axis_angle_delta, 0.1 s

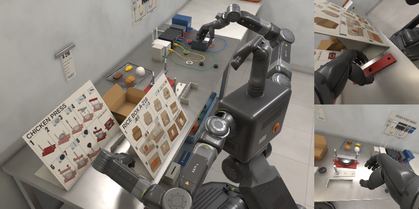R 498 -232 307, -1 33 -94, 100 6 2, 46, tips 15 16 124, 21 77 125, 4 77 126, -13 78 122, -27 80 109. L 239 503 43, 0 0 -100, -40 92 0, 55, tips 15 -12 124, 21 -81 125, 4 -82 125, -12 -82 122, -28 -84 109. Base. Camera -385 873 1031, 58 -50 -64, -66 -75 0

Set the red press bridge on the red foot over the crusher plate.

right position: -2.5 -4.0 2.9; rotation: 0.61 0.25 -0.75 3.3; thumb: 0.0 0.0 0.0; middle: 0.0 -0.1 0.0; ring: 0.0 0.0 0.0; little: 0.0 0.0 0.0
left position: 0.0 0.0 0.0; gripper: 5.5; thumb: 0.0 0.0 0.0; index: 0.0 0.0 0.0; middle: 0.0 0.0 0.0; ring: 0.0 0.0 0.0; little: 0.0 0.0 0.1
base: 0.0 0.0 0.0
